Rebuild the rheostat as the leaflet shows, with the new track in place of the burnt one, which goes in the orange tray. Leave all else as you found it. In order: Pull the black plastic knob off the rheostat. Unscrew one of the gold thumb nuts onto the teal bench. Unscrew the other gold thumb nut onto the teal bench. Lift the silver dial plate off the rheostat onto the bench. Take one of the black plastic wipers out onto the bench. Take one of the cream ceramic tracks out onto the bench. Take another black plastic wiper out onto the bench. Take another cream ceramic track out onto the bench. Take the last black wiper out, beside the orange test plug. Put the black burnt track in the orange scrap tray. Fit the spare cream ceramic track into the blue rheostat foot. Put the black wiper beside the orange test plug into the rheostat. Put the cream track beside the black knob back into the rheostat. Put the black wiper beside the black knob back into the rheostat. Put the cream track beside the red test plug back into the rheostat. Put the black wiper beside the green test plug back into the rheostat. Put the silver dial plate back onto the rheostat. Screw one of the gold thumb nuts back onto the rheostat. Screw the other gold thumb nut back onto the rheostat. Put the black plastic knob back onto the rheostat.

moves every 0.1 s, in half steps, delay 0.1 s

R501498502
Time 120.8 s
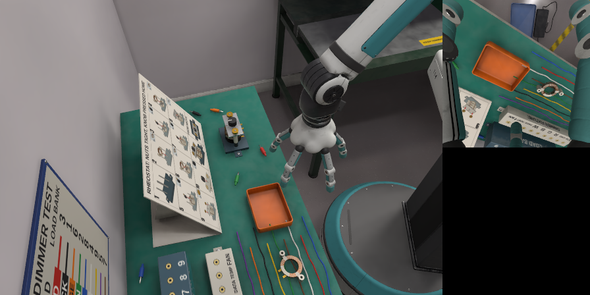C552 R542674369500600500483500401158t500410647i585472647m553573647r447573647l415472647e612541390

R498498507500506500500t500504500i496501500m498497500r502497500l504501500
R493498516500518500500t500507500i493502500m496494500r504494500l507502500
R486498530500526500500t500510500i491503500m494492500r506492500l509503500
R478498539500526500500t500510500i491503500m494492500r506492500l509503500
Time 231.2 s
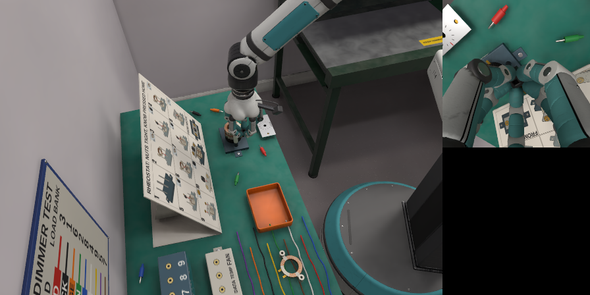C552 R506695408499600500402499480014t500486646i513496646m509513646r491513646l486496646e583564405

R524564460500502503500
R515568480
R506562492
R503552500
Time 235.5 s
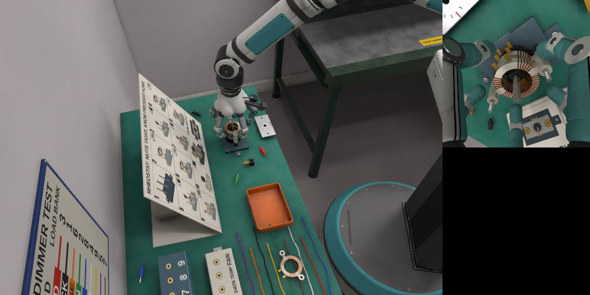C552 R496707429500600500402500479080t500452647i545485647m528539647r471539647l455485646e575580415

hold
R504498502
hold
Rt500503500i498501500m499498500r502498500l501500500
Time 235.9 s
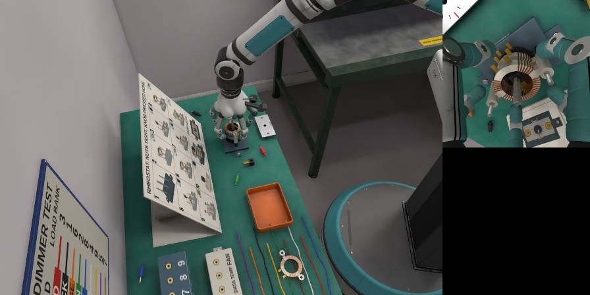C552 R496707429500600500402500479080t500452647i545485647m528539647r471539647l455485646e575580415

Rt500506500i495502500m497495500r503496500l505501500
R501498502500502500500r503496500
Rt500506500i495501500m497495500r503496500l504502500
Rt500506500i495501500m497495500r503496500l504502500
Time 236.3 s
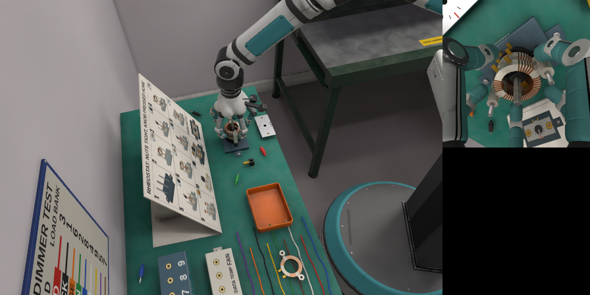C552 R496707429500600500402500480070t500457647i541487647m525535647r474535647l459486646e575580415

R503498500t500506500i495501500m497496500r503496500l504502500
Rt500506500i495502500m497496500r503496500l504501500
Rt500506500i495502500m496496500r503496500l504501500
Rt500506500i495502500m497496500r503496500l504501500
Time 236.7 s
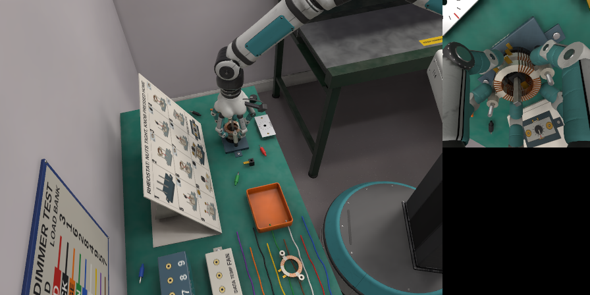C552 R496707429500600500402500480058t500465647i536488647m522530647r477531647l463488646e575580415

Rt500506500i495502500m497495500r503496500l504501501
Rt500507499i495502499m500499499r503496499l504501500
Rt500507499i494502500r501500500l505502500
Rt500502499l506502500
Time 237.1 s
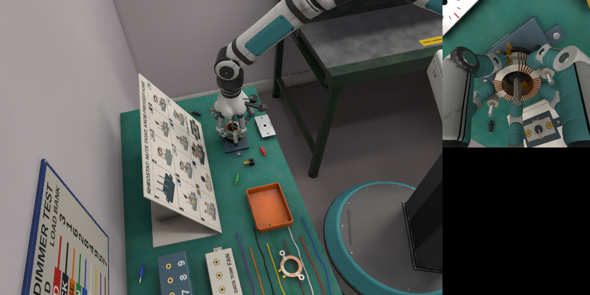C552 R496707429500600500402500480051t500469648i531490647m521528647r479528647l467489647e575580415

Ri500501500l505502500
Rt500504498i497501498m499499499r502497499l502501499
Rt500509497i490503496m495493498r506492497l507502497
Rt500513495i484505493m491488495r509487494l513504494
Rt500515494i481506492m489485493r511484492l517505492
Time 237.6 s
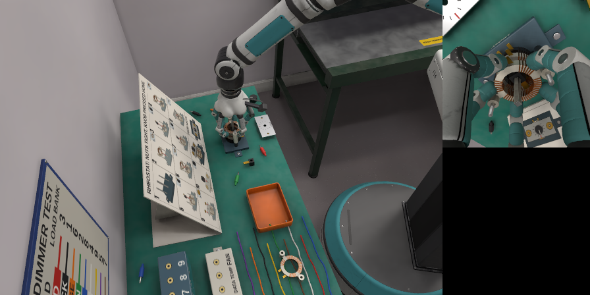C552 R496707429500600500402500480050t500470647i530490647m521528646r480528647l470490647e575580415

R500496500
R500484500m490487494l516505493
R501468502r511486493
R501456502
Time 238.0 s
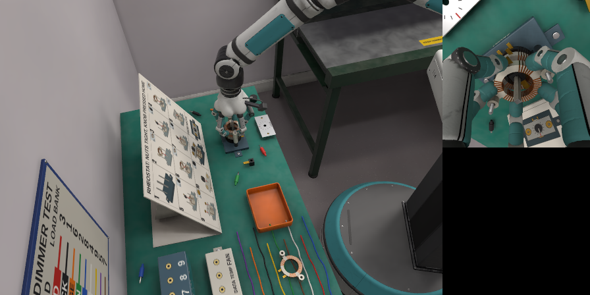C552 R496705429500600500402500480049t500471647i529490647m520527646r480527646l471490646e575579415

R501452502
R500454500500498500500
R501460502
R503474500500500500500
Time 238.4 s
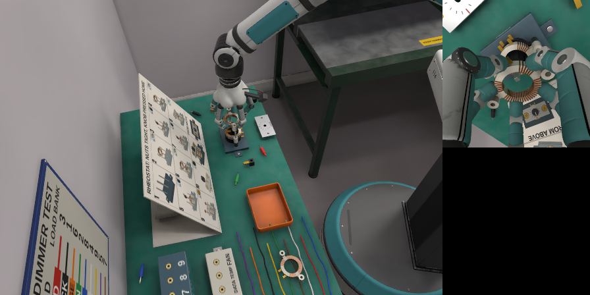C552 R496696429500600500402500479049t500471647i529491647m520527646r480527646l471490646e578574415

hold
hold
hold
R517496489
R534496475
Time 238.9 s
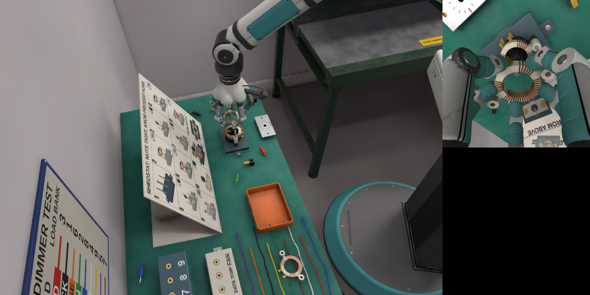C552 R496694429500600500402500479049t500471647i529491647m520527646r480527646l471490646e579572415

R553496457
R565498444
R572498439499502498500
R573502438
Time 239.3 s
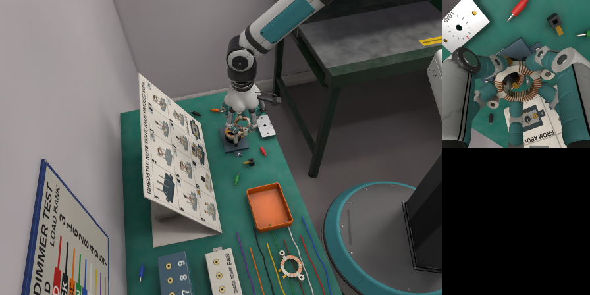C552 R506694420500600500402500479049t500471647i529491647m520527646r480527646l471491646e583564410

R573512438
R569526442
R556546455
R540562470i482504492r512486493
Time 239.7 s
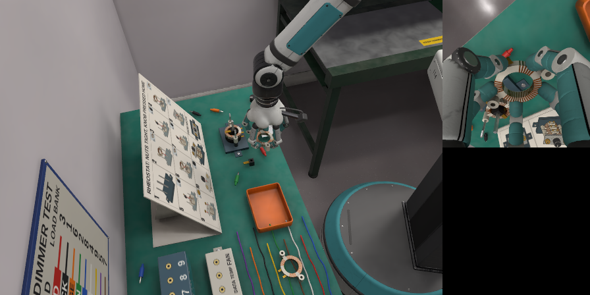C552 R522697406500600500402500480049t500471647i529491647m520527646r480527646l471491646e589558404

R523568484500500497500
R511564494
R504554499
R503542500498500501500
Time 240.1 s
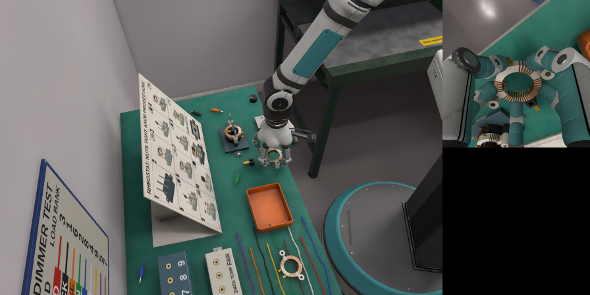C552 R527712401502600501402502480049t500471647i529491647m520527646r480528646l471491646e583564401

R504530502
R503520503
R501510502
hold
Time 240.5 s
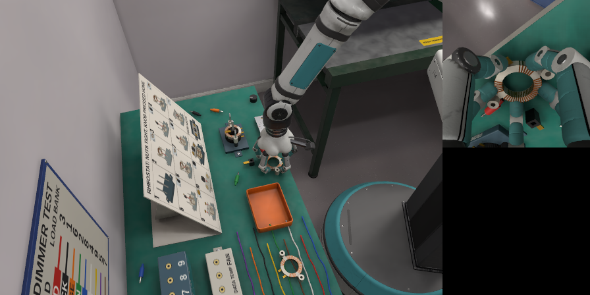C552 R527719401502600500402502480049t500471647i529491647m520527646r480528646l471491646e579569401

hold
Rt500507497i491502497m494493497r506493497l508502497
Rt500499500i499500500m500499500r500499500l501500500
Ri501500500m500501500r500501500l499500500
Rm500501500r500501500
Rt500499500i501500500m500501500r500501500l499500500
Ri501500500m501501500r499501500
Rt500495500i505498500m503504500r497505500l495499500
Rt500488499i509497500m506509500r494509500l490497500
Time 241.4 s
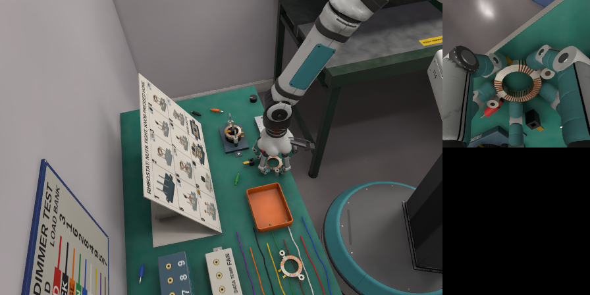C552 R527720401501600500402501480052t500469647i531490647m522529646r479529646l469490647e579570401

Rt500483499i514496499m509513500r491513500l485496499
Rt500485499i517495499m511516500r489515500l482494499
Rt500494500m510514500r490514500
Ri503499500m507511499r492511500l497499500
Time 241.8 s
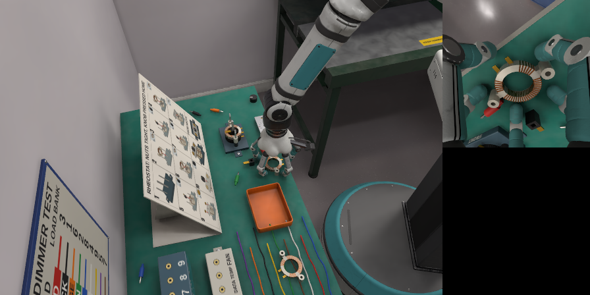C552 R527720401501600500402501480086t500451646i547485646m531543646r469542646l451484646e579570401

R501492502i498501501m505507500l503501501
R501480502t500501500i496501501m502504500l505502501
R501470502m497495501r502497501
R504470502m494492501r505493501
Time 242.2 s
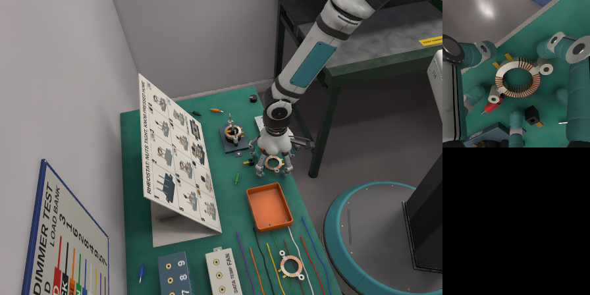C552 R527717401501600500402501480096t500452646i546485647m535549646r465548646l454485646e580568401

R504478502m494491501r506492501l501500500
R501488502r505493500
Rm497496500
R501498502r502497500
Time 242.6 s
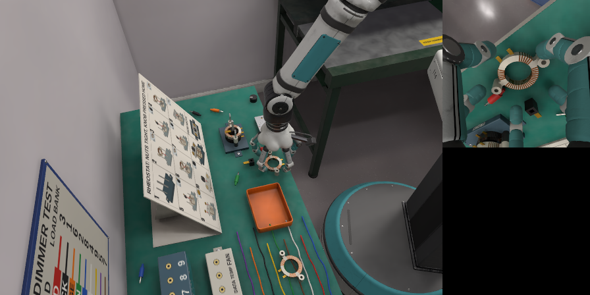C552 R527714401501600500402501480082t500453646i545485647m529540647r471540647l455485646e582565401

hold
R503488500t500503500i497501500m498498500r502498500l503501500
R501470502t500507500i493502500m496495500r503495500l506502500
R498448504t500509500i490503500m495493500r505493500l509503500
